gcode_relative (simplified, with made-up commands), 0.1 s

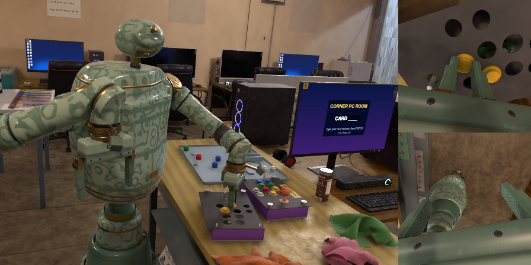R 275 -436 1111, 0 1 -100, -40 -92 -1, 110. L 443 47 904, 0 0 -100, 2 -100 0, 21. Base. Camera 743 -1028 1463, -37 89 -27, 91 40 7

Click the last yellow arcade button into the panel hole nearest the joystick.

T2 G91 G1 X0.3 Y-0.3 Z5.2 A-0.1 B-0.1 C0.2 S35.7
